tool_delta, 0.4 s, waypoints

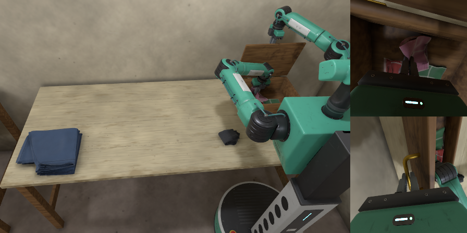R 640 800 1363, 0 100 0, 11 0 -99, 10. L 603 1091 1249, 2 99 14, 99 -4 13, 3. Base. Camera 1169, 3 74 67, 100 -3 0

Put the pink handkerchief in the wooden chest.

R500500498500500500497 L498475521500500500502 B500500500
